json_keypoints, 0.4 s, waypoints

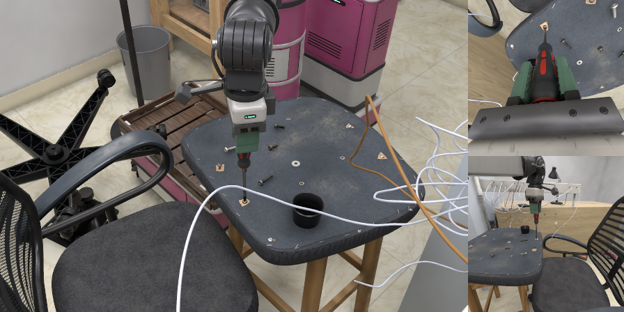R 572 556 827, -1 0 -100, -55 -84 1, 30. Camera 1015 1031 1399, -48 -55 -69, -75 67 -1
{"arm": {"points": [573.2, 556.1, 946.9, 586.0, 576.7, 826.7, 558.6, 534.8, 827.1]}}

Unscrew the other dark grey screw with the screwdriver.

{"arm": {"points": [573.8, 557.4, 940.9, 569.8, 566.5, 820.9, 577.4, 548.0, 820.9]}}
